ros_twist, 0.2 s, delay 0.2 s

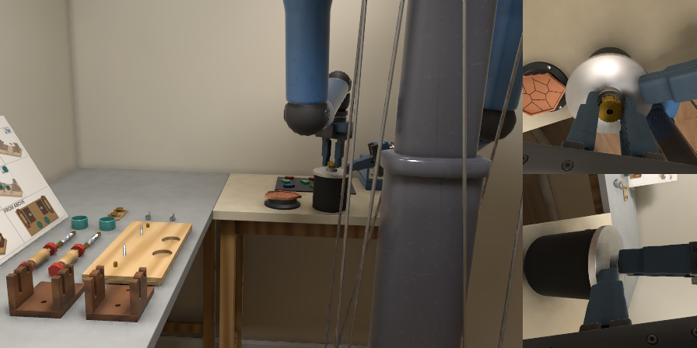R 411 31 124, 0 95 -33, -1 33 95, 0. L 412 82 138, 0 0 -100, -57 -82 -1, 27. Base. Camera -934 331 409, 97 -3 -22, -3 -100 3

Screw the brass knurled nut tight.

right_twist: {linear: {x: 0.000, y: 0.000, z: 0.000}, angular: {x: 0.00, y: 0.00, z: 0.00}}
right_gripper: {position: 0.000}
left_twist: {linear: {x: 0.000, y: 0.002, z: -0.003}, angular: {x: -0.02, y: 0.03, z: -0.17}}
left_gripper: {position: 0.000}
cmd_vel: {linear: {x: 0.000, y: 0.000}, angular: {z: 0.00}}
